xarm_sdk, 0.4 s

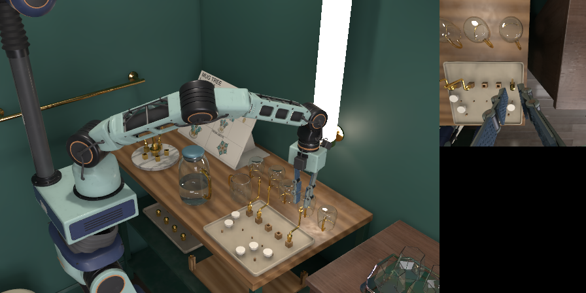R 540 -342 976, -4 0 -100, 26 -96 -1, 24. Base. Camera -392 -1197 1894, 51 70 -51, 80 -59 -2
arm.set_servo_cartesian([539.7, -341.6, 976.0, -179.4, 2.4, 15.3])
arm.set_gripper_position(148)
base.move(0.0, 0.0, 0.0)

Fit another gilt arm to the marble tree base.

arm.set_servo_cartesian([539.1, -340.9, 943.9, -179.4, 2.4, 14.5])
